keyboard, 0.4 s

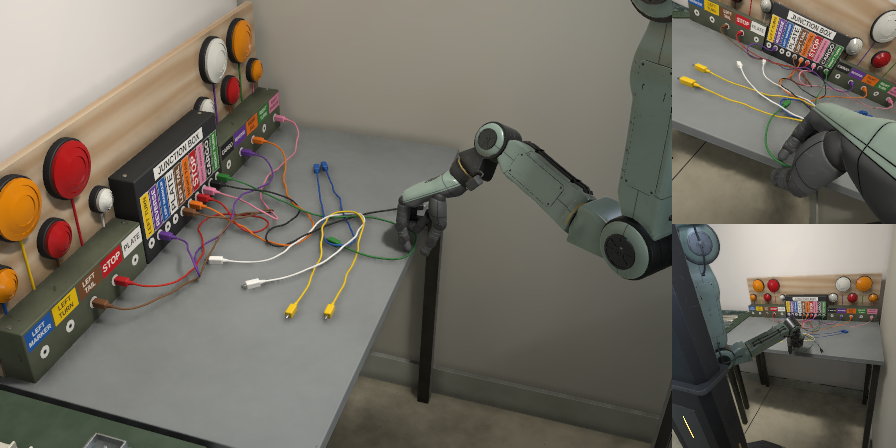R 152 861 1273, -10 97 -22, -91 0 42, 6, tips 19 39 149, 21 75 151, 8 53 89, -13 49 79. Base. Camera 880, -1 54 84, 100 1 0

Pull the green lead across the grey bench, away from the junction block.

> d22 f4 s8 x1 index 0 -1 -1
